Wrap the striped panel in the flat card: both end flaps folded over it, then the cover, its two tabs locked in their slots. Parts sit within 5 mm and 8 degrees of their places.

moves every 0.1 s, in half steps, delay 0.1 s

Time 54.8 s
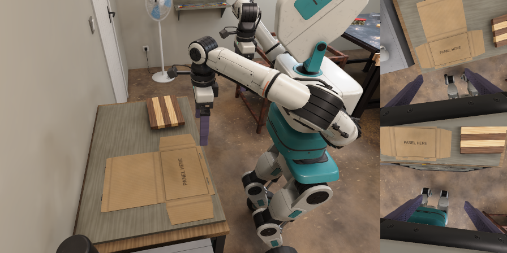C540 R550627474500600500493500600128e559574547 L507631403500600500493500600128e566577358

hold
B501500497
B503500488
B507500477
L498500502 B511500465
B514499455
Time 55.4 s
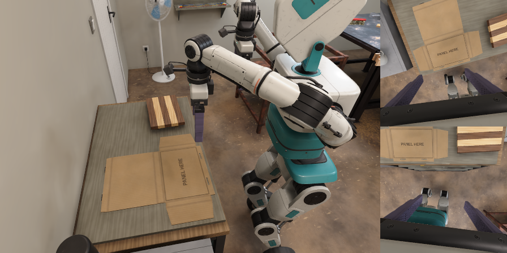C540 R549627478500600500498500600128e561574550 L503631408500600500498500600128e561577360

B516499445
R500500502 L500500504 B519499438
B521499432
R500500502 B522499427
B522498424
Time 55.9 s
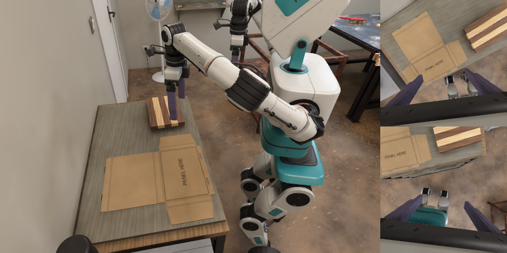C540 R546627497500600500524500597128e578574564 L483631442500600500524500597128e526577381

B522498423
B522498424
B522499427
B521499431
B519499438
